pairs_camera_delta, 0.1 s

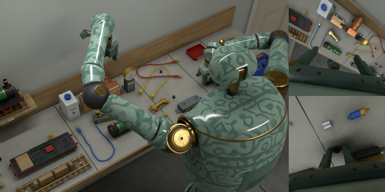R 318 -70 1898, -1 67 75, 89 -33 31, 32. L -158 -123 1526, -2 66 75, 60 -59 54, 110. Base. Camera 1380, 2 -66 -75

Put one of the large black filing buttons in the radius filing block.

R: position x=+0 y=-1 z=+0 grip=-32 | L: position x=+0 y=+0 z=+0 | base forward=+0 left=+0 turn_left=+0.0
